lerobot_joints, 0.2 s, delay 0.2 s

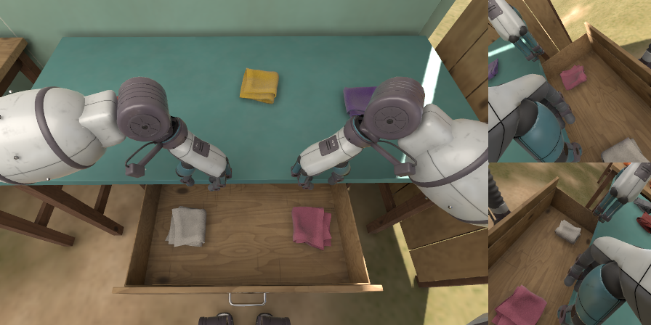R joints 39 51 -30 133 70 -90 -34, 434 -193 892, 0 -24 -97, 1 97 -24, 35, tips 21 31 153, 30 85 155, 6 85 154. L joints 72 55 -71 133 72 -71 -18, 432 107 889, 0 23 -97, 0 97 23, 35, tips 22 -30 153, 30 -85 154, 6 -86 154. Torso joints 491. Base. Head 0 60. Camera 175 0 1440, 50 0 -87, 0 -100 0
{"right_j1.pos": 38.8, "right_j2.pos": 51.3, "right_j3.pos": -29.6, "right_j4.pos": 133.2, "right_j5.pos": 70.5, "right_j6.pos": -90.1, "right_j7.pos": -34.1, "right_grip.pos": 29, "right_thumb_x.pos": 21.4, "right_thumb_y.pos": 30.6, "right_thumb_z.pos": 152.9, "right_index_x.pos": 29.7, "right_index_y.pos": 85.5, "right_index_z.pos": 154.5, "right_middle_x.pos": 5.7, "right_middle_y.pos": 85.5, "right_middle_z.pos": 154.2, "left_j1.pos": 72.4, "left_j2.pos": 55.0, "left_j3.pos": -71.4, "left_j4.pos": 133.0, "left_j5.pos": 71.8, "left_j6.pos": -71.2, "left_j7.pos": -17.7, "left_grip.pos": 29, "left_thumb_x.pos": 21.5, "left_thumb_y.pos": -30.4, "left_thumb_z.pos": 152.8, "left_index_x.pos": 29.7, "left_index_y.pos": -85.1, "left_index_z.pos": 154.1, "left_middle_x.pos": 6.2, "left_middle_y.pos": -85.8, "left_middle_z.pos": 154.3, "t1.pos": 491.3, "forward.pos": 0.0, "left.pos": 0.0, "turn_left.pos": 0.0, "pan.pos": 0.1, "tilt.pos": 60.3}

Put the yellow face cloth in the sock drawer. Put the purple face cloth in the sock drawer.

{"right_j1.pos": 43.1, "right_j2.pos": 51.2, "right_j3.pos": -27.0, "right_j4.pos": 128.6, "right_j5.pos": 75.3, "right_j6.pos": -93.3, "right_j7.pos": -37.0, "right_grip.pos": 29, "right_thumb_x.pos": 21.6, "right_thumb_y.pos": 30.4, "right_thumb_z.pos": 152.8, "right_index_x.pos": 29.7, "right_index_y.pos": 85.9, "right_index_z.pos": 154.4, "right_middle_x.pos": 5.7, "right_middle_y.pos": 85.5, "right_middle_z.pos": 153.9, "left_j1.pos": 76.7, "left_j2.pos": 49.0, "left_j3.pos": -70.0, "left_j4.pos": 128.0, "left_j5.pos": 75.0, "left_j6.pos": -75.3, "left_j7.pos": -17.9, "left_grip.pos": 29, "left_thumb_x.pos": 21.6, "left_thumb_y.pos": -30.1, "left_thumb_z.pos": 152.9, "left_index_x.pos": 29.8, "left_index_y.pos": -85.9, "left_index_z.pos": 154.7, "left_middle_x.pos": 6.2, "left_middle_y.pos": -85.5, "left_middle_z.pos": 153.9, "t1.pos": 491.4, "forward.pos": -0.1, "left.pos": 0.1, "turn_left.pos": 0.0, "pan.pos": 0.1, "tilt.pos": 60.5}
